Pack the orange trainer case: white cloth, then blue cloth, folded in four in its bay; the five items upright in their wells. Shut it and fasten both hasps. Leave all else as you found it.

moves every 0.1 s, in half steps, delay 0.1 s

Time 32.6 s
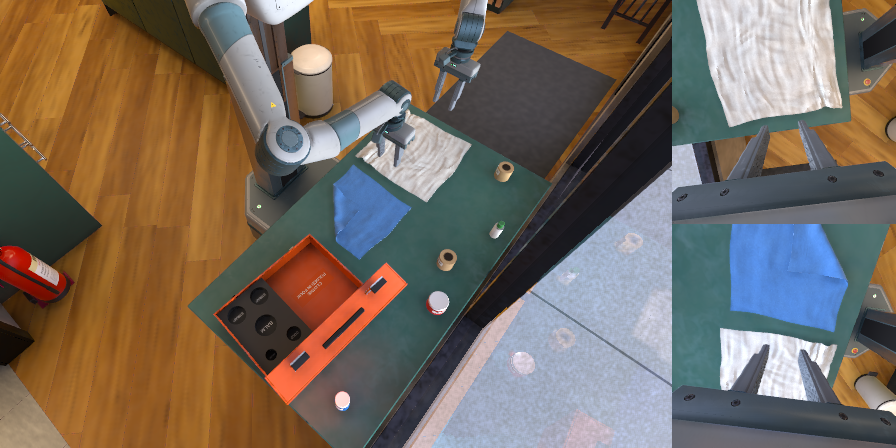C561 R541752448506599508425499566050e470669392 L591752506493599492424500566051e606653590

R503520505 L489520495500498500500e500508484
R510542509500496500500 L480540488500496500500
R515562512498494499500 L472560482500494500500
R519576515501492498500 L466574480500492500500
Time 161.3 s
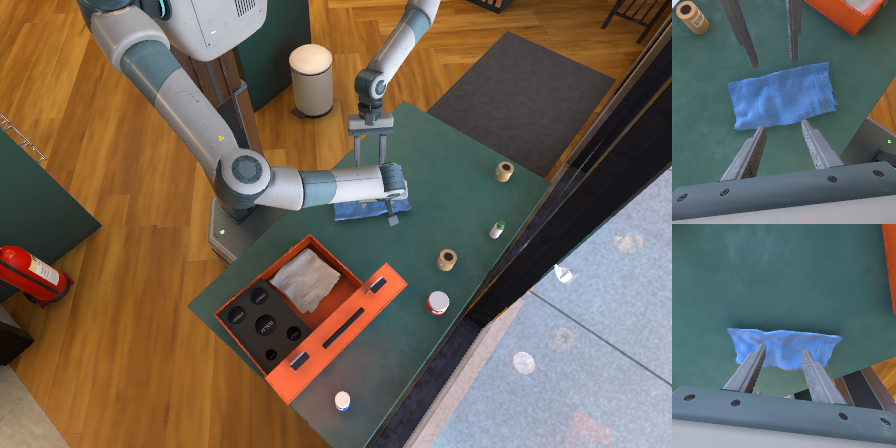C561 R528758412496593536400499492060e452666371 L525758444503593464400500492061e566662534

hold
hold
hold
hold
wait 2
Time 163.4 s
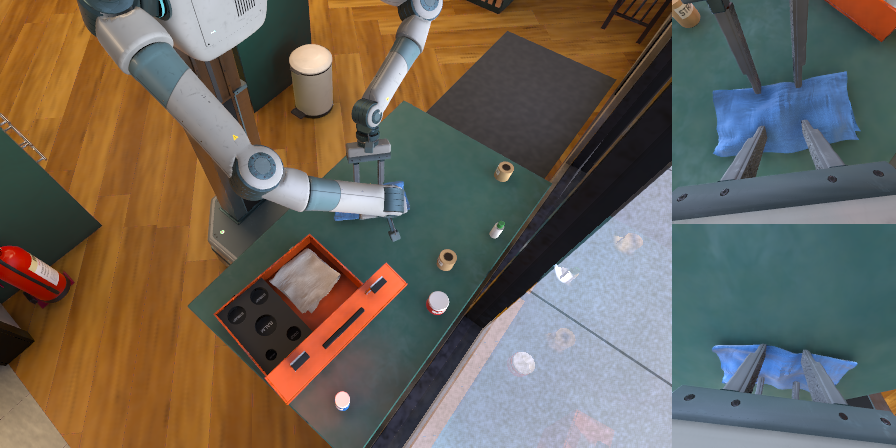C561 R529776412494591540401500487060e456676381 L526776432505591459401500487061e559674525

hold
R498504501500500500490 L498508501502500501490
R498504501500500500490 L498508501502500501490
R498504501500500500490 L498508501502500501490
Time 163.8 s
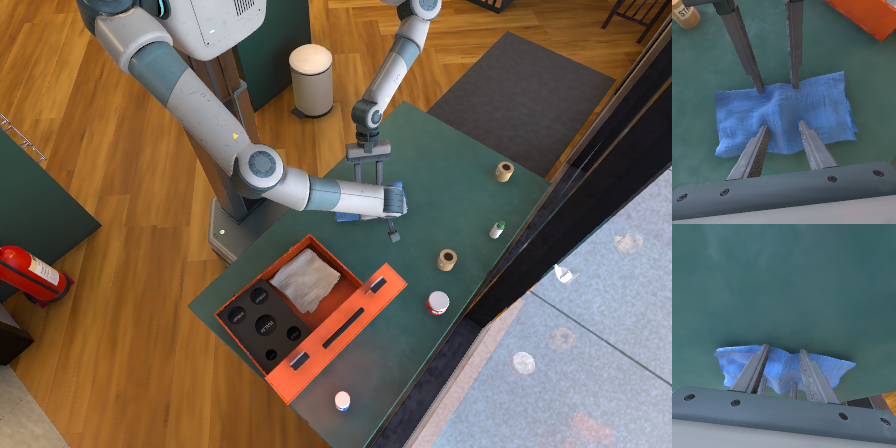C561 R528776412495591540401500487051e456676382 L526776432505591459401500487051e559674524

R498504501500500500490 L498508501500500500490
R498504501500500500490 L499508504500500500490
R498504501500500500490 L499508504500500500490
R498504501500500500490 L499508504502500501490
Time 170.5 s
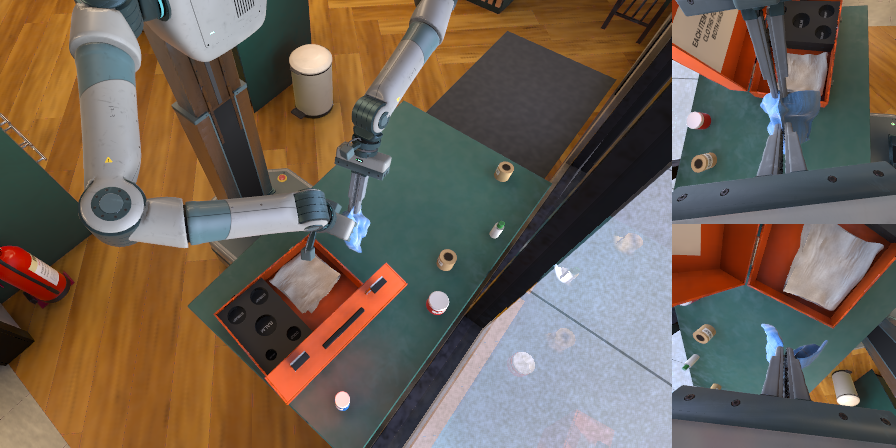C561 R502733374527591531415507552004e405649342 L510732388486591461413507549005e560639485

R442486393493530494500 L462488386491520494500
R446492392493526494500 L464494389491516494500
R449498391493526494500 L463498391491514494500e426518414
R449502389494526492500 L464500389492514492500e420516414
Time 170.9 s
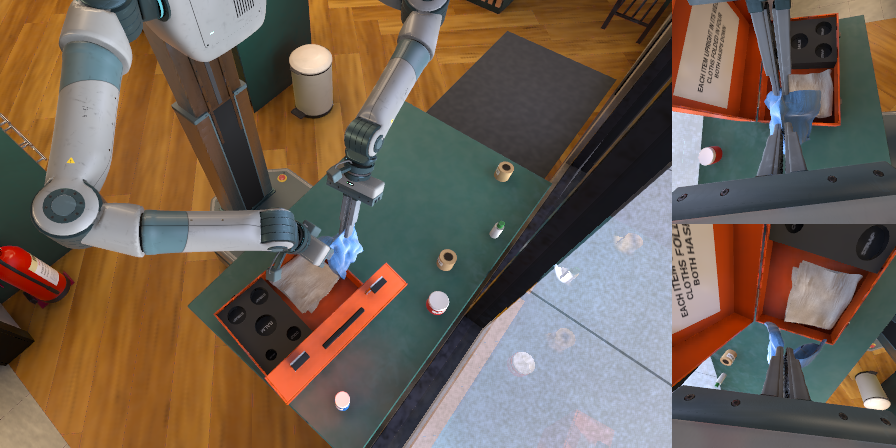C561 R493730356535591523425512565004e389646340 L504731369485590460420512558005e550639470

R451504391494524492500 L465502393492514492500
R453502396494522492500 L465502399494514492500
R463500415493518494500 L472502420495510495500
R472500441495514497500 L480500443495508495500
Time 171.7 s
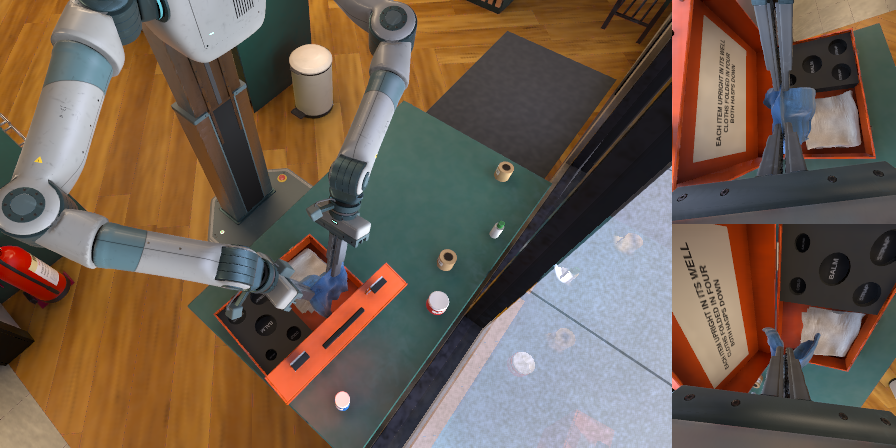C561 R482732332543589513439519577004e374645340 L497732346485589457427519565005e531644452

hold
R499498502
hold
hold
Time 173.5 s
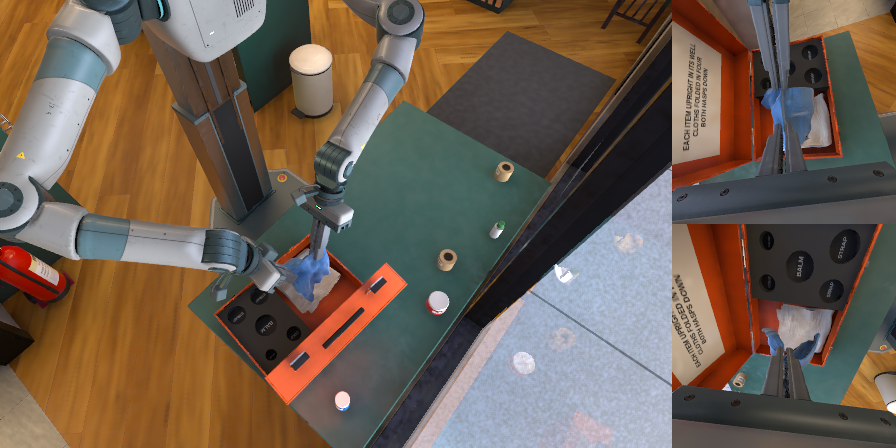C561 R467733348537591518436511576004e361642342 L482733362479591463428511569005e537642456

R394514618515492512500 L395514619515510512500
R396522615515492514500 L401522614515510514500e505524512
R405534607517490515500 L407534607517510515500e496534507
R414546597518490517500 L414546597516512517500e490544506
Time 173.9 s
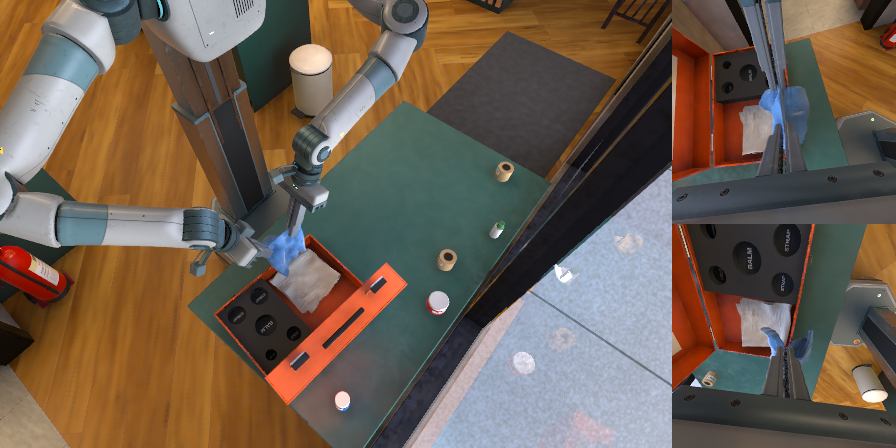C561 R453735364532591525432503574004e353641345 L467735378472591470431503572005e538644458

R426560584518490517500 L426558582518512517500
R441570567518490517500 L441568565518512517500
R467576539517490515500 L469576539517510515500
R493574511513492514500e556540490 L493574511513508512500
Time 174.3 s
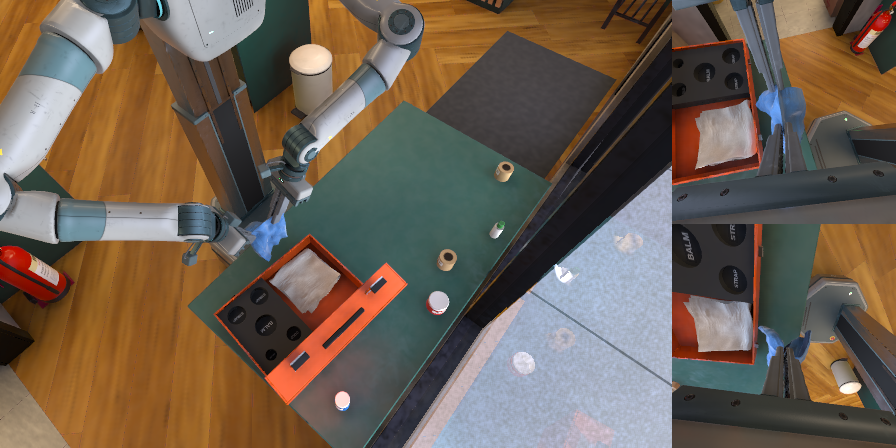C561 R440745378521591537429488569004e352645346 L454745392461590482436488576005e536654460

R520556480508494508500 L519556482508506508500
R538534460505496505500 L537534462
R549512449 L550514451
R552502446 L554504446
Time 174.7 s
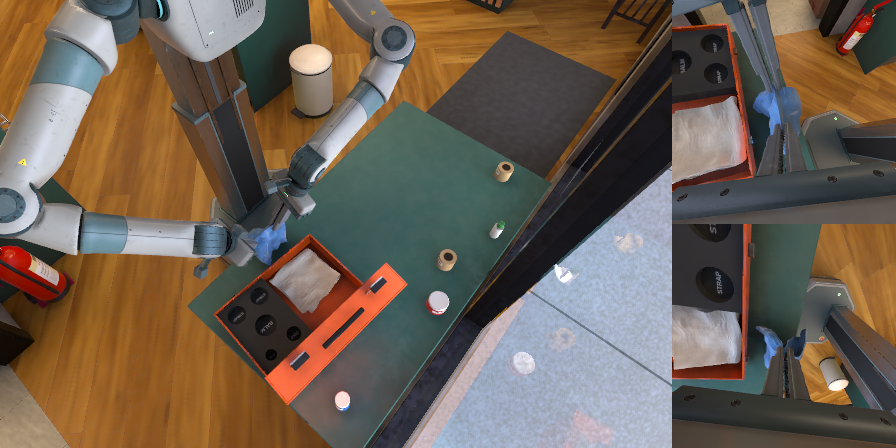C561 R441754377515589542427481566004e359649345 L455754390457589488439481577005e533660460

R554500444498500499500 L554500444e481504487
R555502442496502499500 L554502444499498498500
R554508444495502497500 L555506442495498497500
R555512442493504494500 L557512443493496494500
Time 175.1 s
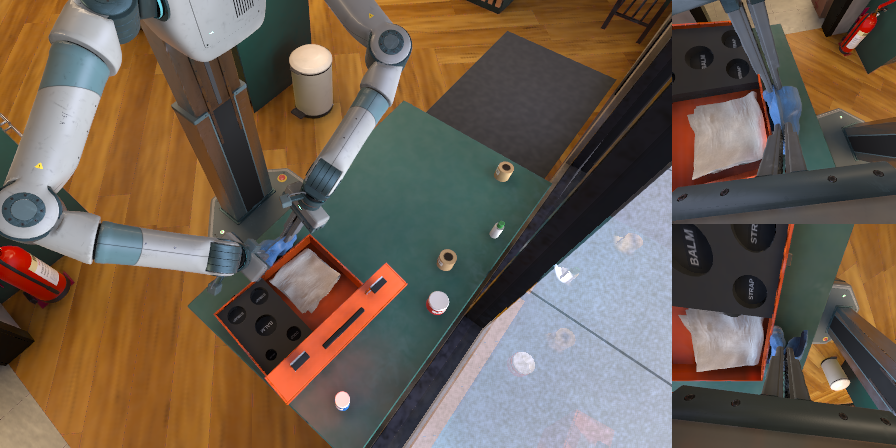C561 R450755367515589542427481565004e367651344 L464755381457589488439481577005e531662459

R554516444491504494500 L556518445493496494500
R554520444489506493500 L554520444492494492500
R552524446489506493500 L552522446490494491500
R551524448488506491500e544516499 L551522448489494489500
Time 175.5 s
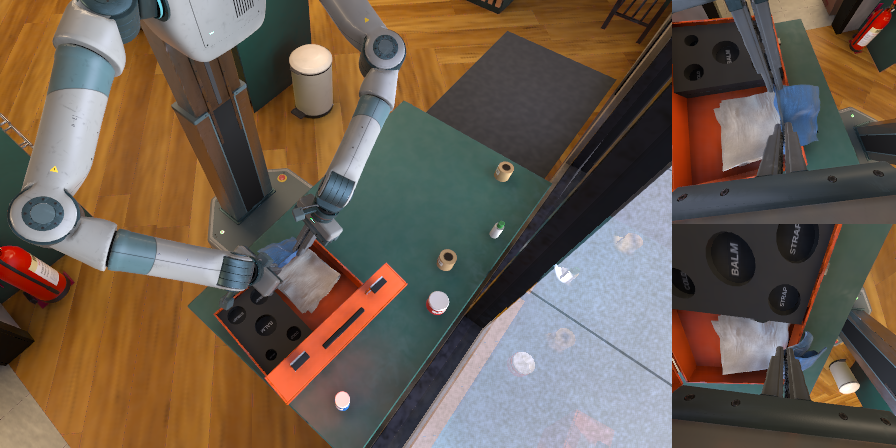C561 R459757358518590539428485568004e373654343 L473758372459590484437485577005e527664457

R551526448489506489500 L551524450489494489500
R548526451489506489500 L548526451489494489500e460512479
R545528454488506491500 L547528455488492491500e460514479
R541528457488506491500 L543528458488494491500e458516480
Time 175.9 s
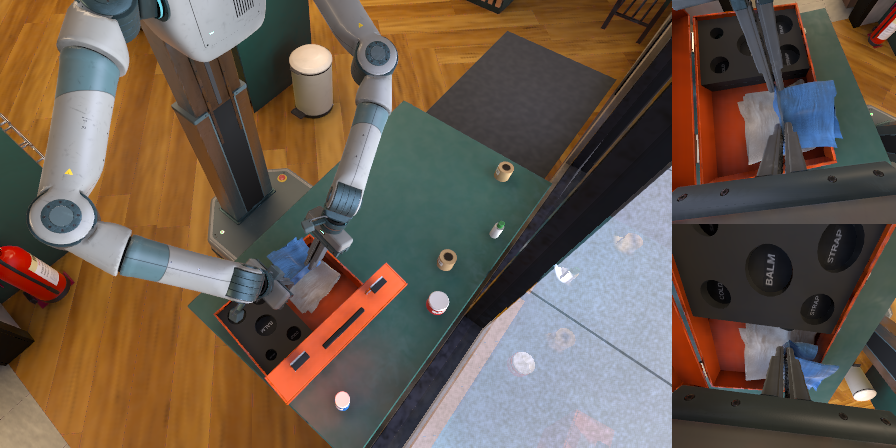C561 R467762349524591533429493570004e379657343 L481762363465591478434493575005e522666454

R537526464490506491500 L537524464490494491500
R529520470491506494500 L530520473492496492500
R520512480 L519512482
L510504492497498497500
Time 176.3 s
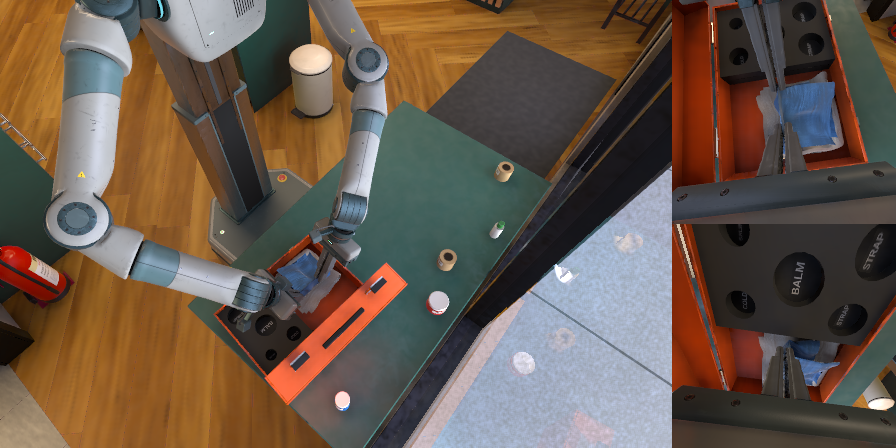C561 R473767342530591528432500573004e384660344 L488767356470591472432500573005e516668452

hold
hold
hold
R499498504
hold
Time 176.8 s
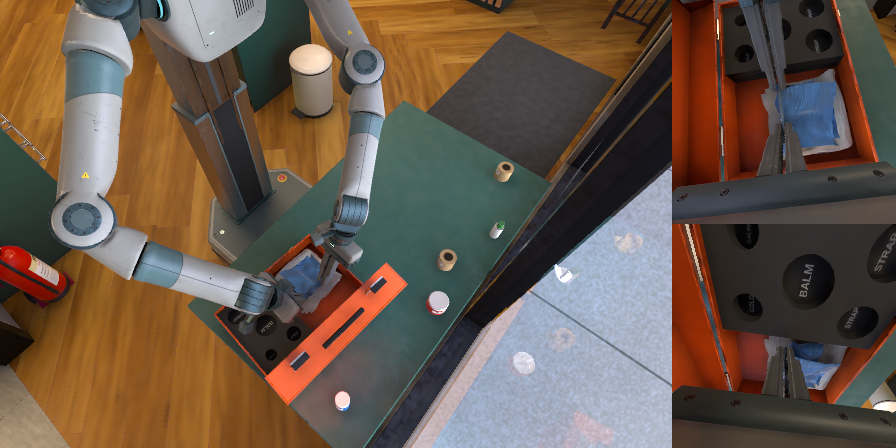C561 R474767341530592526432501573004e384660344 L489768355471591471431501573005e515669452

L500496506
R500498506
hold
L500496506
hold
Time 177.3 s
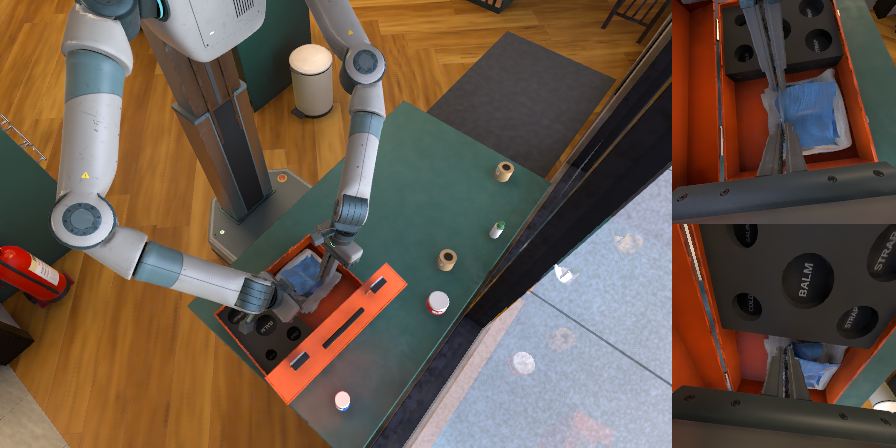C561 R474767342530592526432501573004e384661344 L489768355471591471431501573005e516669452

hold
hold
R499496502501500498516 L501496504500500500515
hold
hold
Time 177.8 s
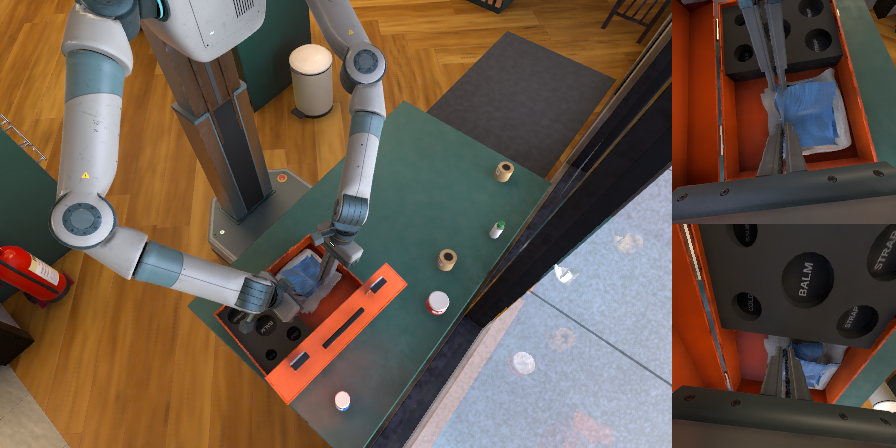C561 R474767342530592527432501573019e384661344 L489768355471591471431501573015e516669452

L499496504
R498492501 L499492504
R496482501498500499500 L500486506499500498500
R491462495496502499500 L504472509499498498500
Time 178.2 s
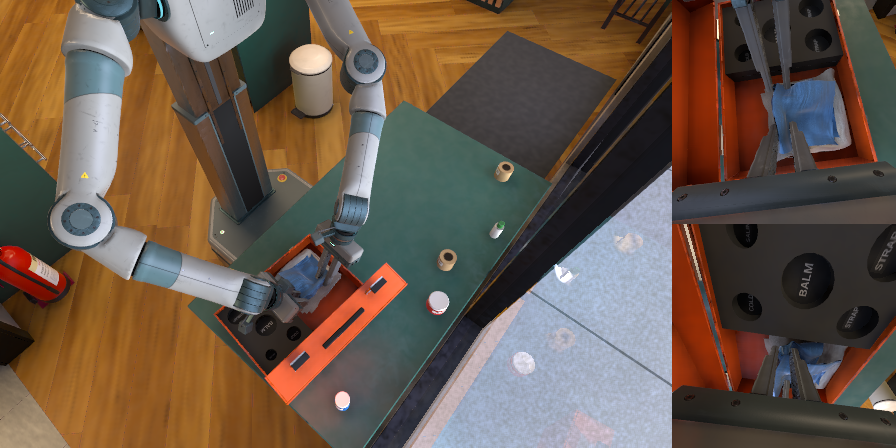C561 R474767341531591527432501573020e384661345 L489767355471591471431501573020e516668452

R486440492494502498500 L509456513497498495500
R478422490492502498540 L512442516
R471416494492500500540 L511434520497498495500
R450420507488494505540 L514432525499498496500
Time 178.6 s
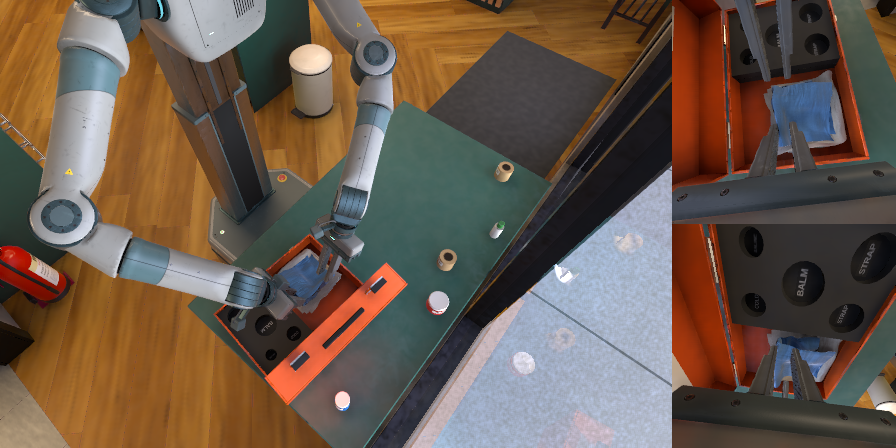C561 R471757340532592523433505574055e377654343 L491760357474592470430504572020e524662454

R425428523484484512540 L513430530500500494500e550438507
R400438539480476520540 L513432545507502489500
R385444552477472523500 L512430561516506486500
R375448557477468525500 L510430577524508482500
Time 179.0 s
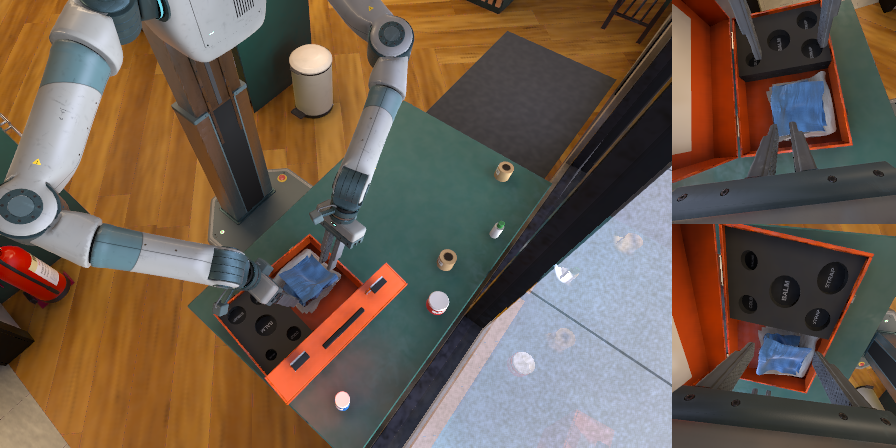C561 R460747343524595517427506568100e369647342 L493750361478593470431506572020e531654456

R372448559477468525500 L511430588528510481500
R375450557476468527500e442460509 L511434588528510481500
R384452554479470525500e450464509 L509442581525508484500
R403460546482476522500 L507452566520508487500
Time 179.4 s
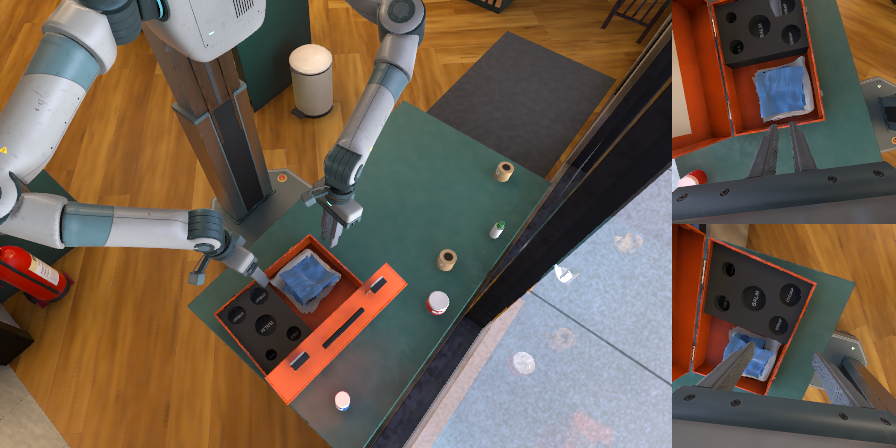C561 R438738353508600506414504552100e355638344 L494739375488598486435503576020e537638456

R427470534487482517500 L505466549515506490500
R453480522493488511500 L504478532
R476488512
hold
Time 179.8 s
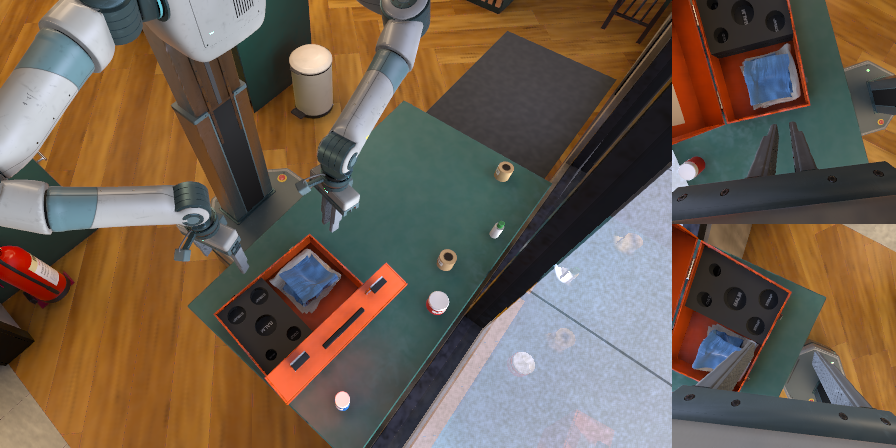C561 R429735357501600500410501544100e351636345 L495734381492599492437501578020e538634456

hold
R499498504499500502500
hold
hold
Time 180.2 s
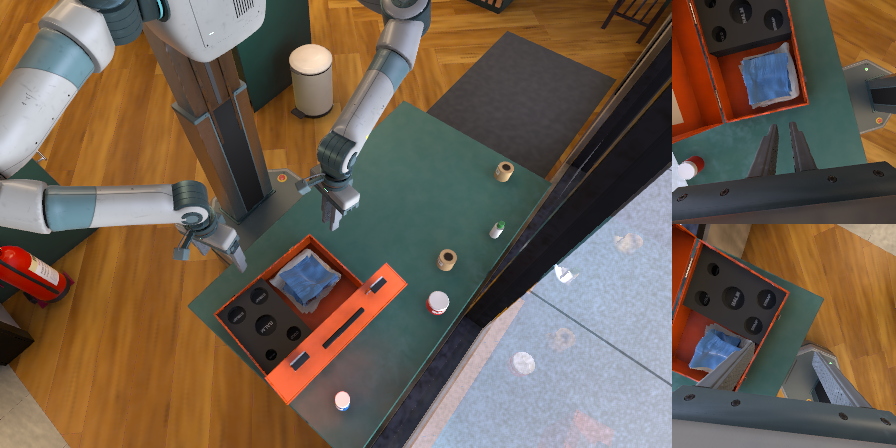C561 R428735357500600500410500544100e350635345 L495734382492599493437500578020e538633456

B500500499
B504499494
B512497484
B521496471
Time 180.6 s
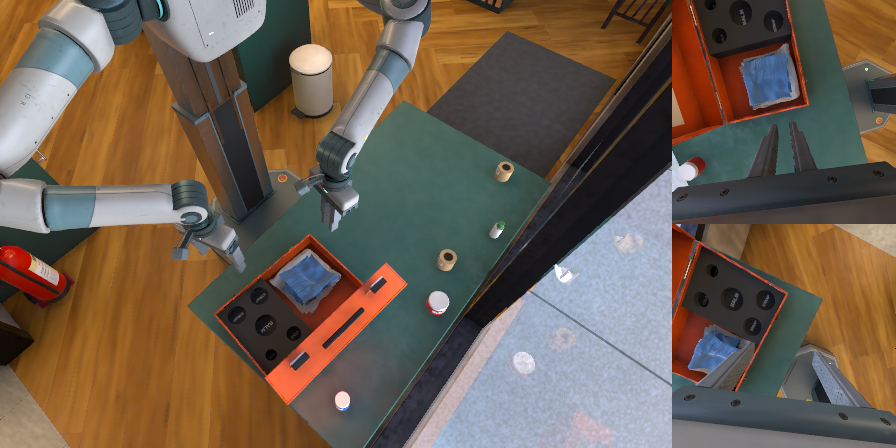C561 R427734356500600500411500545100e350636345 L494734380492599493438500578020e538633455

B530494459
B537492449
B543489440
B548488433
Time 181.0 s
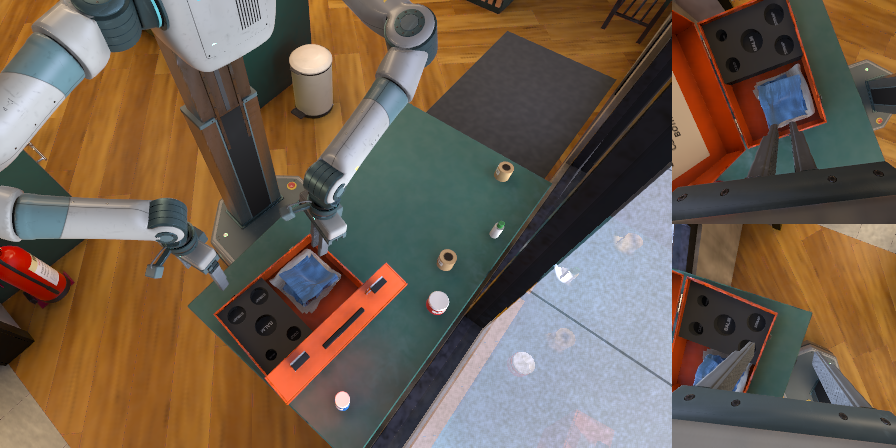C561 R417735345499600500417500556100e340636343 L487734360491599494448500586020e539634432

B551487427
B553487424
B553486424
B553487425
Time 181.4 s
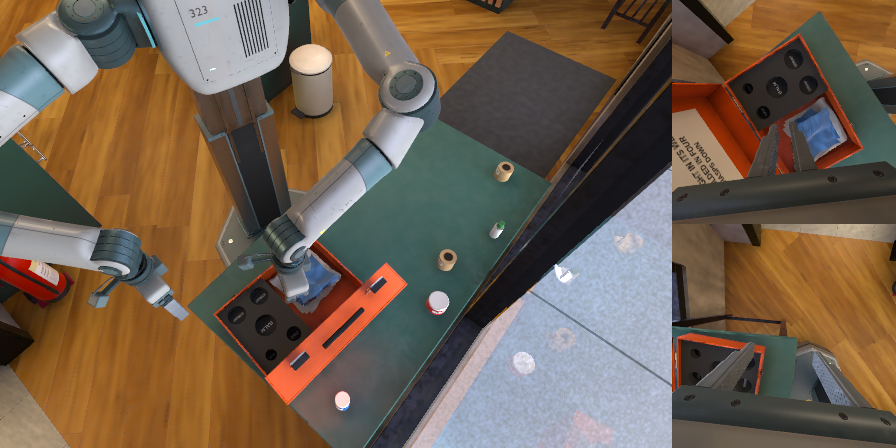C561 R396735329500600500430500572100e321636344 L467734330490599496467500595020e534633390

B551487428
B547488434
B541490442
B535492450
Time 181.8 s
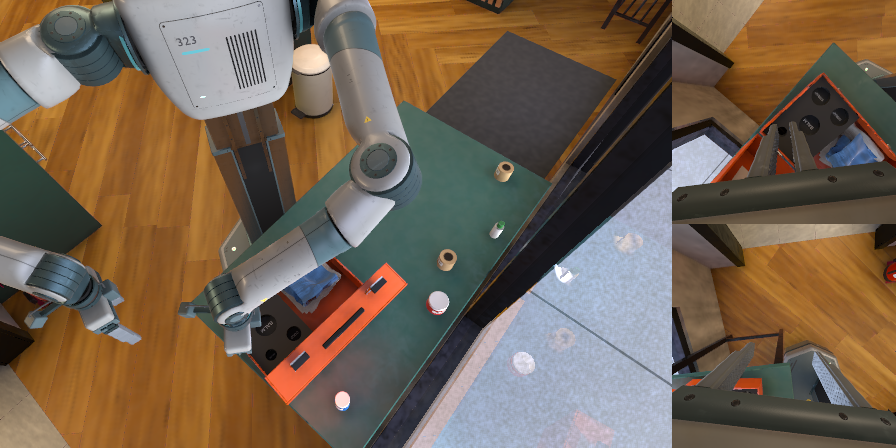C561 R373735318500600500446499584100e302636348 L443735304489599499487500599020e520633350

B528494460
B519496472
B510498485
hold
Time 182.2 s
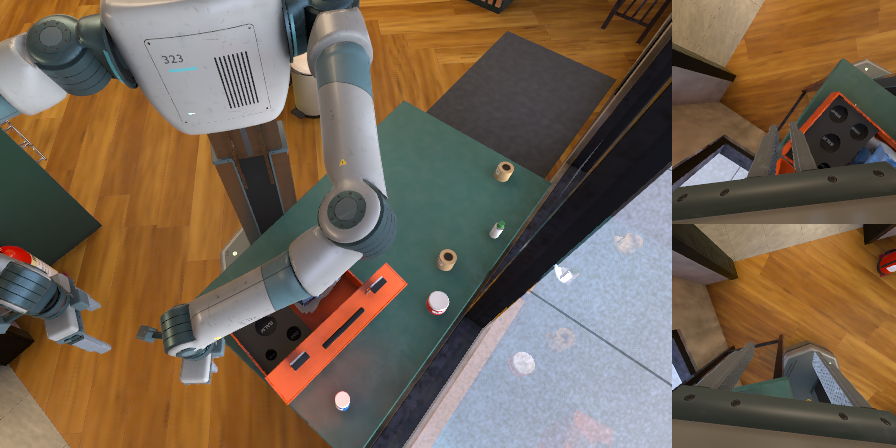C561 R361735315500600500455500589100e292635352 L429735294489599500497500600020e509633328

hold
hold
hold
hold
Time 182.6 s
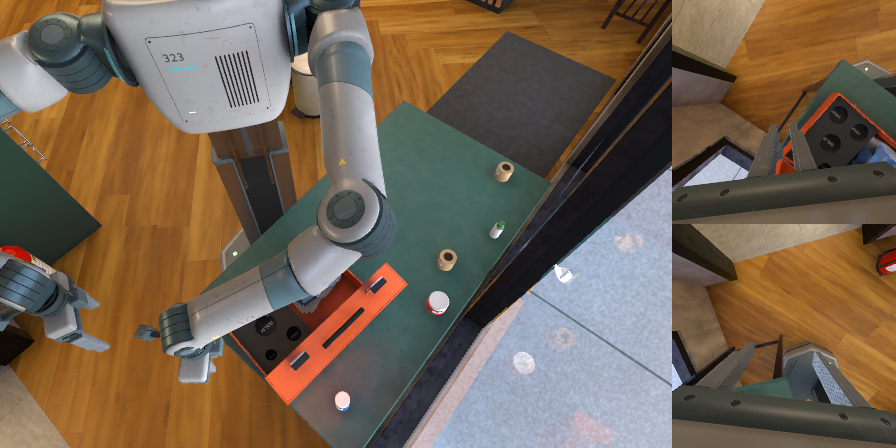C561 R361734316500600500455500589100e291636353 L429734294489599499497500600020e508633327

L502488501500502500500
L508470502501506498500
L520440501499514496500
L538416496500522494500
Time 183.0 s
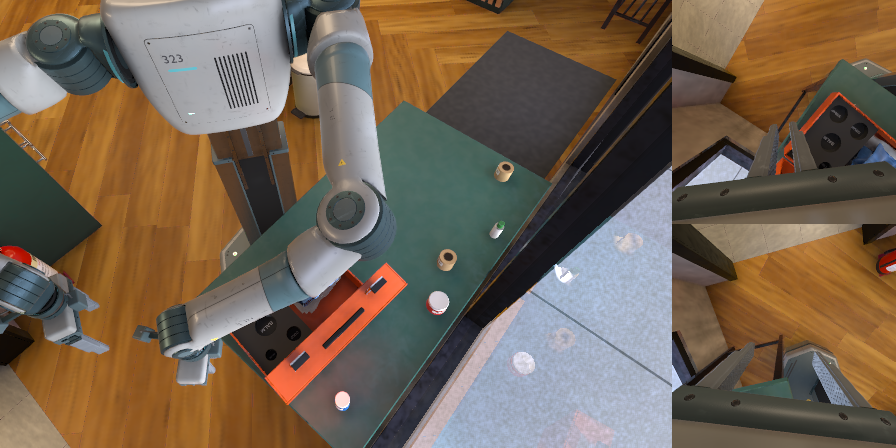C561 R360735315500600500455500589100e291636353 L429732294490599500499500600020e508632327

L562402492500528494500e541434501
L584396487500530494540
L602398484500530494540
L612402485500530494536
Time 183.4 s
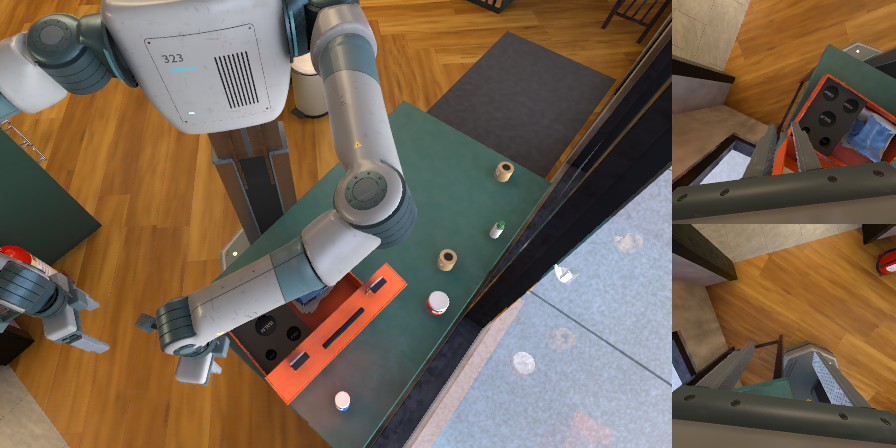C561 R360735315500600500455500589100e291636353 L438717292493600500514501599043e514623327

L616408486500530494500e583440522
L618410484499530496500e584442527
L620414485499530496500
L623418483499532496500
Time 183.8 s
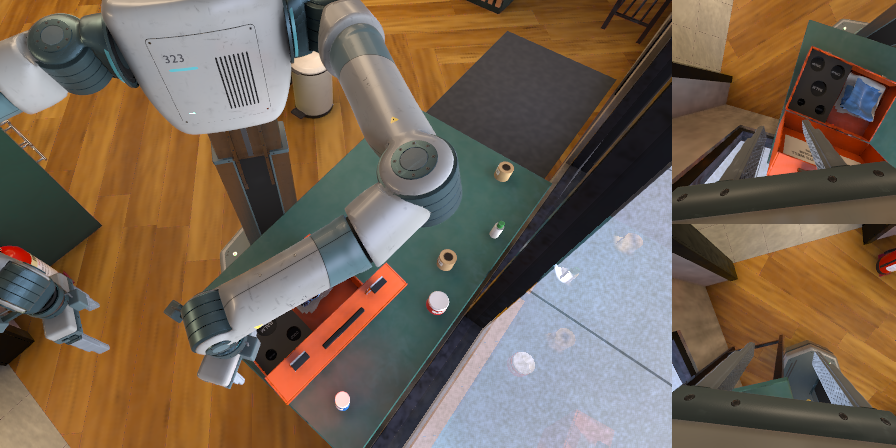C561 R360735315500600500455500589100e291636353 L457703289496600501530501595063e528612330

L627428481499534496500
L631442475499536496500e576476535
L629480468501536498500e568500531
L624520463501536498500e556526523
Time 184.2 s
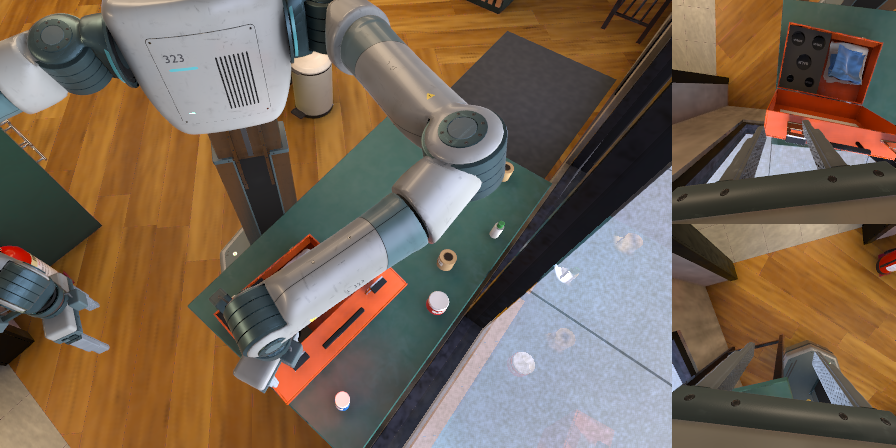C561 R360734315500600500455500589100e291636353 L477692285498600500547501588063e542606336

L608564461500532500500e540552513
L593594463500528500500e524566504
L573616468500522500500
L559628474500518500500
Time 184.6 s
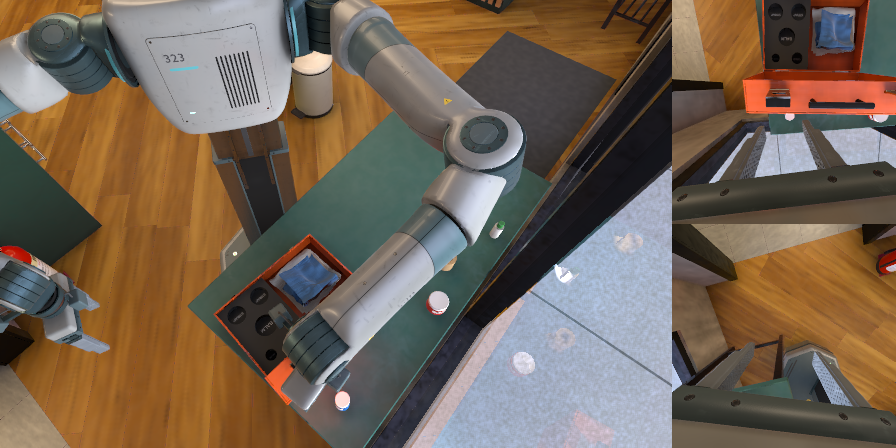C561 R360735315500600500455500589100e291636353 L493701279498600502562500578063e550611339

L545636481500516500500
L535638485498514499500e482590491
L527640491498512499500e475588491
L522640494498512499500
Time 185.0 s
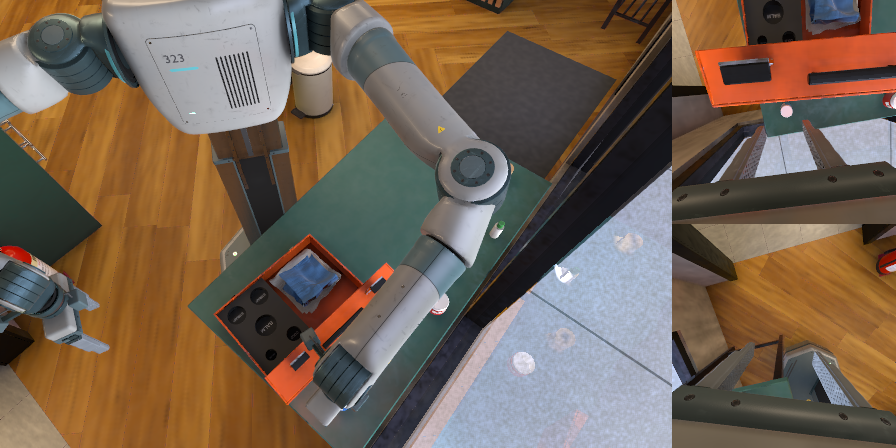C561 R360734315500600500455500589100e291635353 L501726275498600502569500572063e550628339

L515636498500510500500
L511624499500508500500
L504596501498506499500
L503566503498504499500
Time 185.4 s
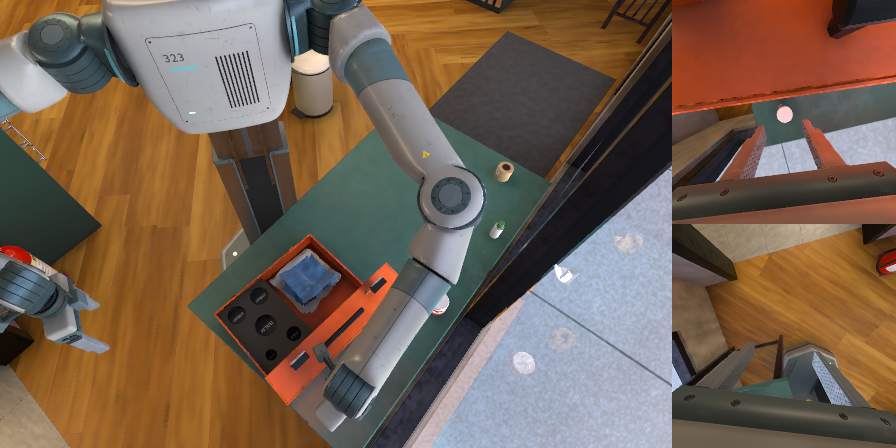C561 R360735315500600500455500589100e291635353 L503745274498600503573499569063e546639338

L501536502
hold
hold
hold
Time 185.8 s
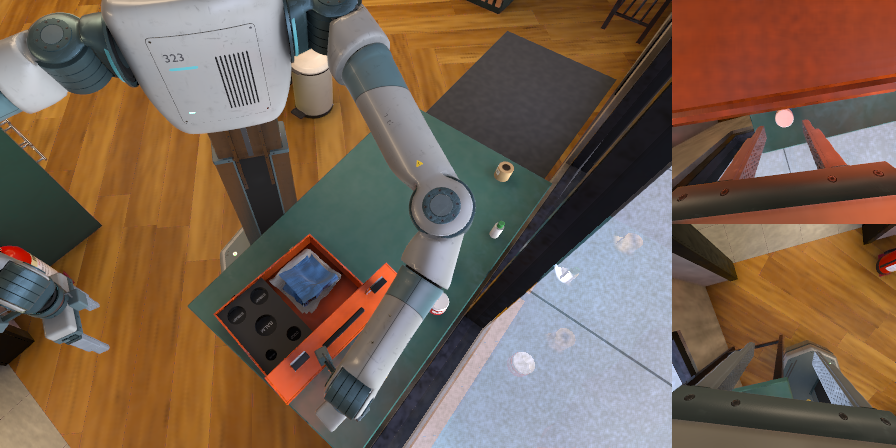C561 R360735315500600500455500589100e291635353 L503751274498600503574499568063e544645338

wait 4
L503498503
hold
hold
L497504512499500502500e498500499
L493510519
L492522521
L493534517
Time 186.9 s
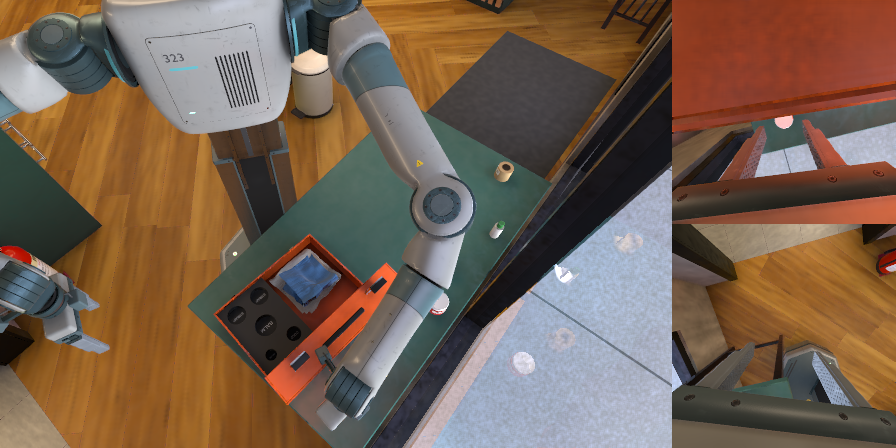C561 R360735315500600500455500589100e291635353 L503752275498600502574500568063e544645339

L497544512
L498548506
L499550504
L501548502
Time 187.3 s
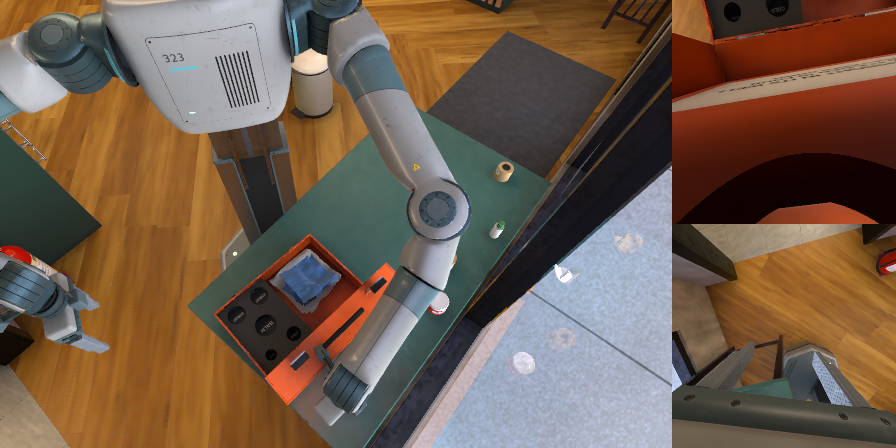C561 R360735315500600500455500589100e291635353 L502758277498600503574500568063e543649339

L501544504
L501536504
L501524504
hold
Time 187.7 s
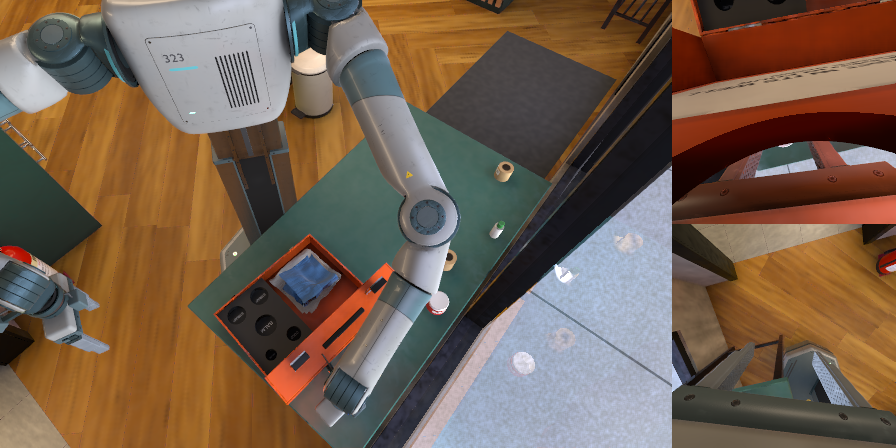C561 R360735315500600500455500589100e291635353 L502766277498600503574500568063e540656340

hold
hold
L501498502498500499492
hold
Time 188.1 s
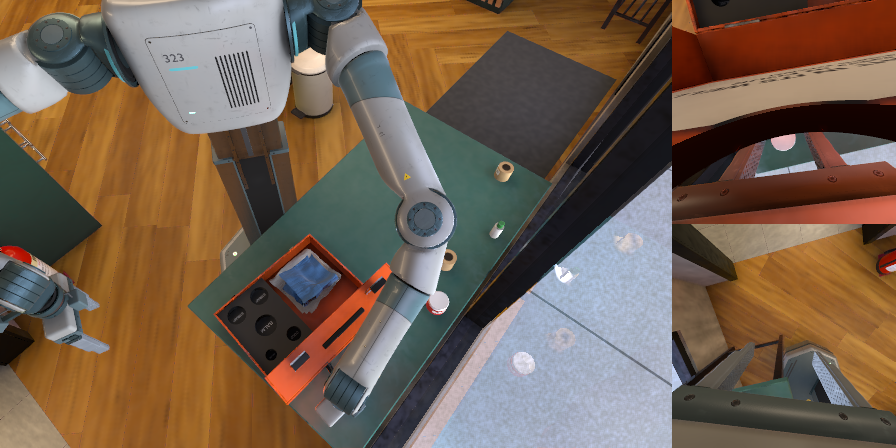C561 R360735315500600500455500589100e291635353 L502767277498600502574500568063e539656340

L501498502500500500492
L501498502500500500492
L501498504500500500492
L501498504500500500492
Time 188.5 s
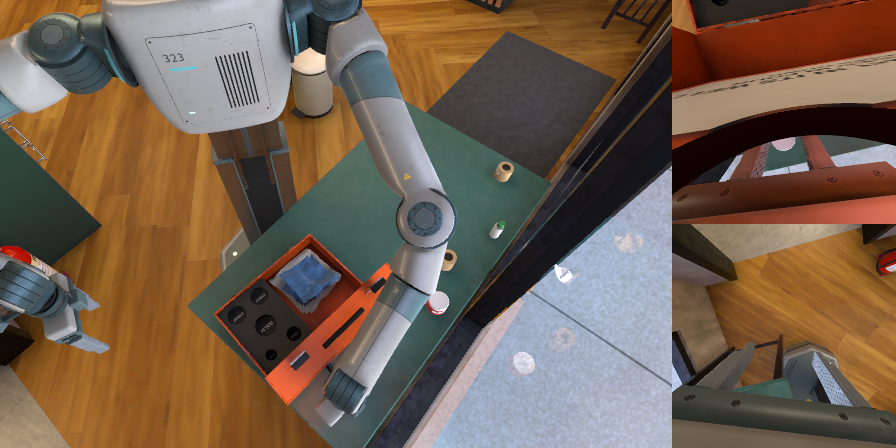C561 R360735315500600500455500589100e291635353 L502767277498600502574500568043e539656340

L501498502500500500492
L501498502500500500492
L501498502500500500492
hold
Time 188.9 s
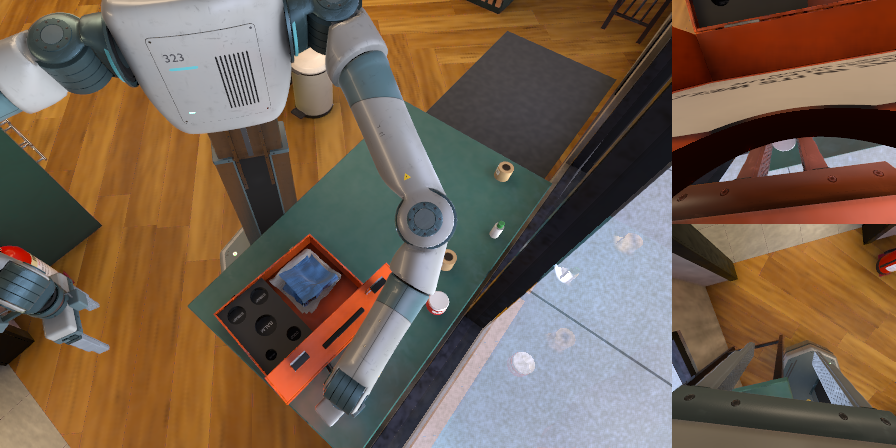C561 R360735315500600500455500589100e291635353 L502768277498600502574500568036e539656340

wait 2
L501486502e497488495
L501468502
L501436502
L503406503
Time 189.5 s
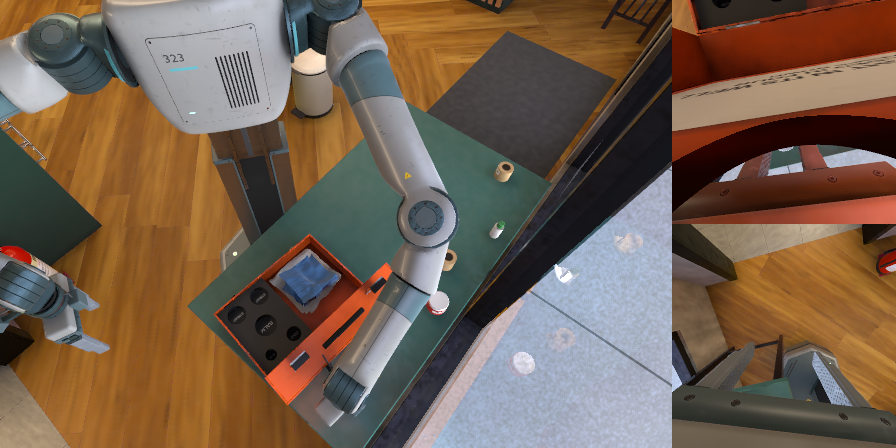C561 R360735315500600500455500589100e291635353 L502765277498600502574500568035e540654339

L505380503
L507362504e540414498
L509354506502502501500e537406500
L510352509e536406504
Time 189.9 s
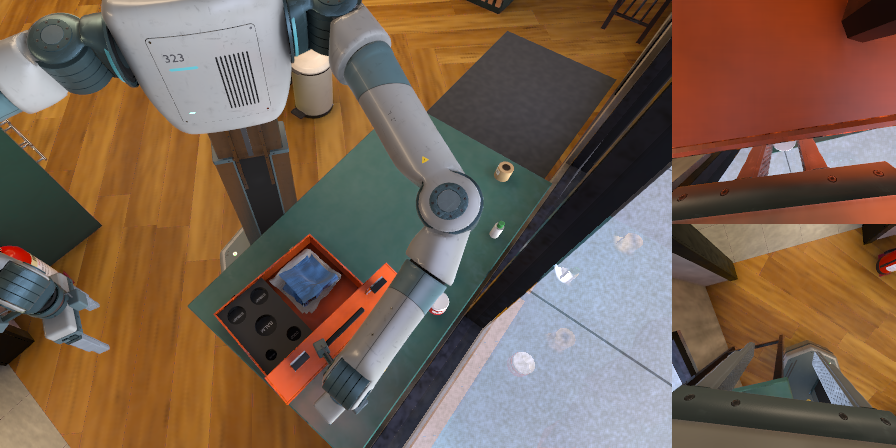C561 R360734315500600500455500589100e291635353 L502747277498600502574500568035e546644339

L509352513502504501500e535412507
L508352515500504500500e534412511
L507352519500506500500e532414513
L506352522502506501500e527414516
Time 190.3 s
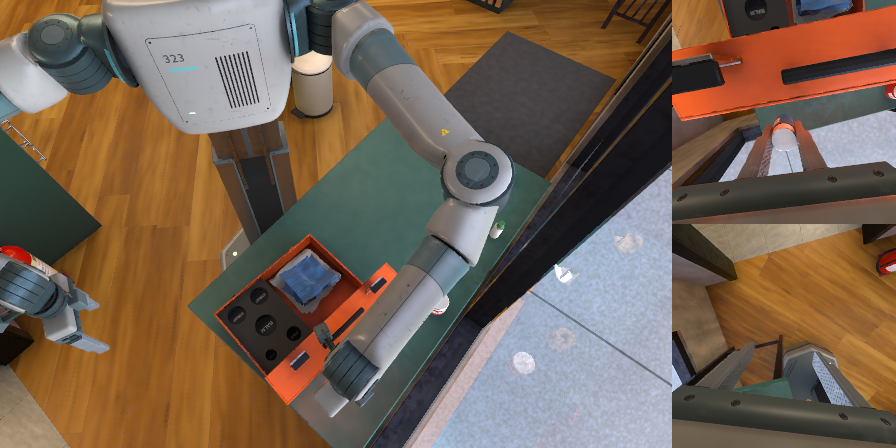C561 R360735315500600500455500589100e291636353 L503724279498600502575500566035e553628341

L500354529502508501500e522416516
L496356536502512501500
L485360548502516501500
L473370561502520501500
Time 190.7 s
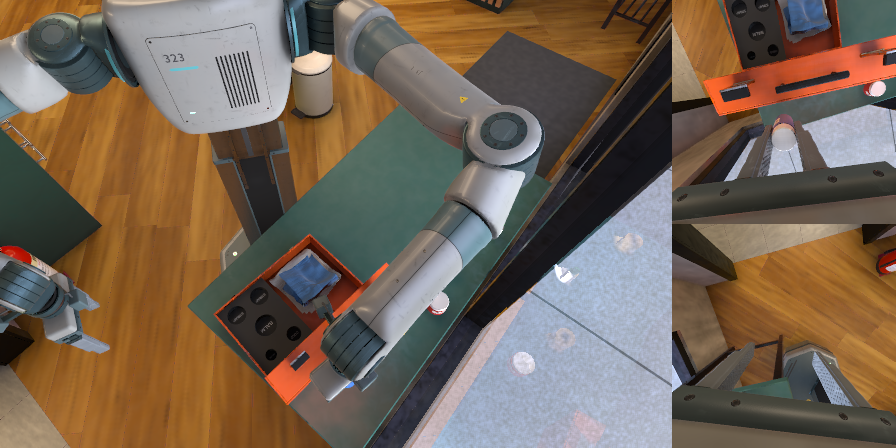C561 R360735315500600500455500589100e291635353 L503701283498600502578500563035e558614344

L454394579502526501500e508436517
L436424591502532501500e498452508
L422470599502538501500e486472496
L413512599502540501500
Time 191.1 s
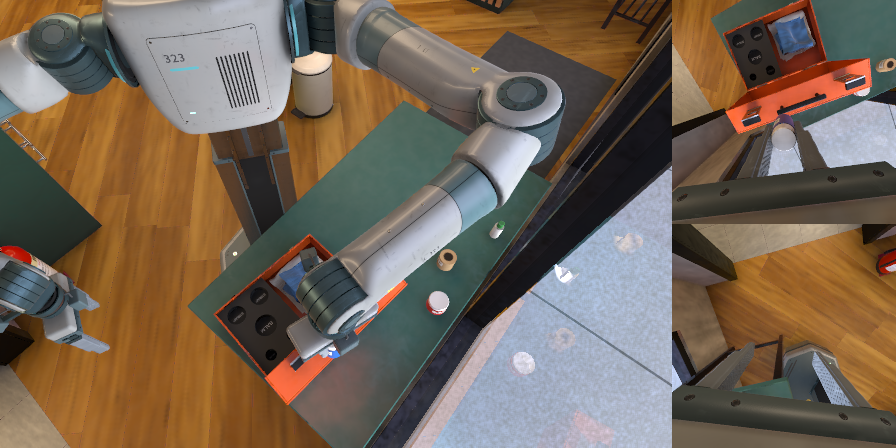C561 R360735315500600500455500589100e291636353 L496685294499600503586500551035e561603347

L413554591502542501500
L420584580502542501500
L432606567502540501500e460562464
L443620557501538502500e459568466
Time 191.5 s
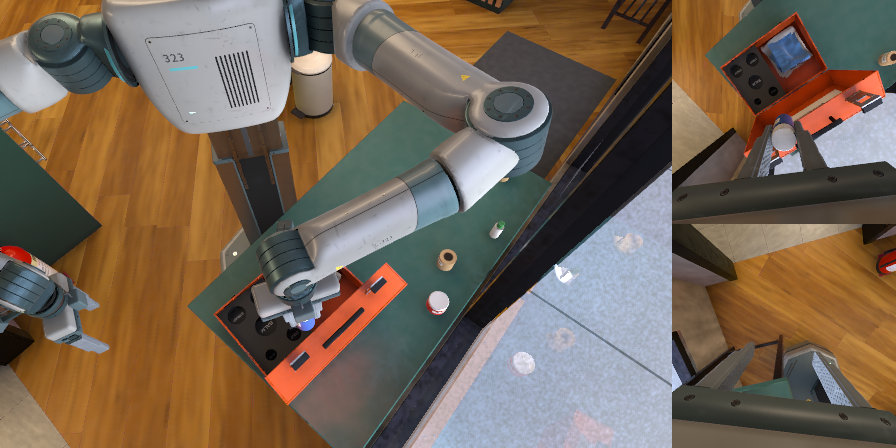C561 R360735315500600500455500589100e291636353 L482693308500600504596499530035e557605344

L454628548499538502500e464578472
Re503500495 L462634540499536502500e464584474
L471638531498536501500
L477638525498534501500
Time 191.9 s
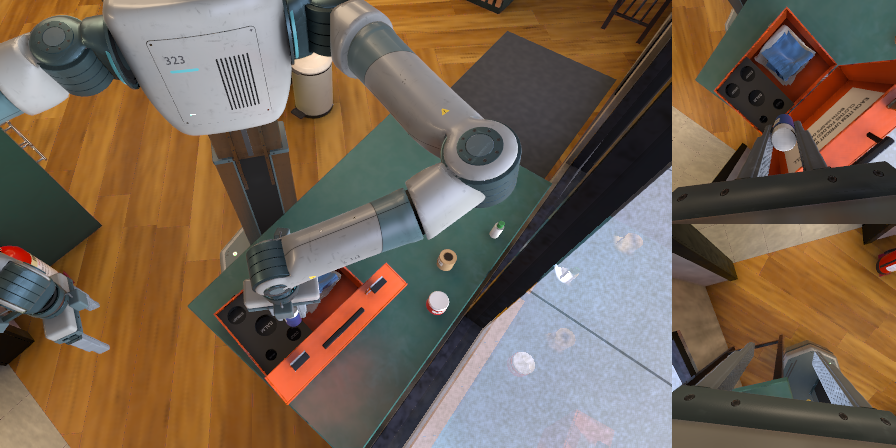C561 R360735315500600500455500589100e291636353 L474714315500600504600500509035e551616339

L484642521498532501500
L488642515498532499500
L493636511498530499500
L496624507498526499500e469580498
